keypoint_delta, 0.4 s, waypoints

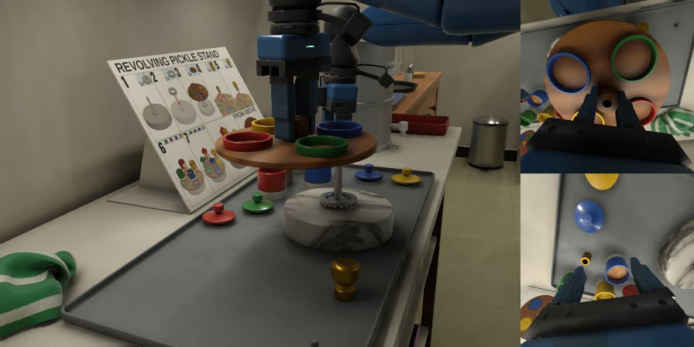R 136 237 917, -8 100 -1, 10 -1 -99, 80. L 44 140 641, 0 100 0, -70 0 -72, 33. Base. Camera 324, -1 30 95, 100 3 0

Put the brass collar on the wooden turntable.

R486505546520499504517501504 L566501560504500508495501489 B500500500
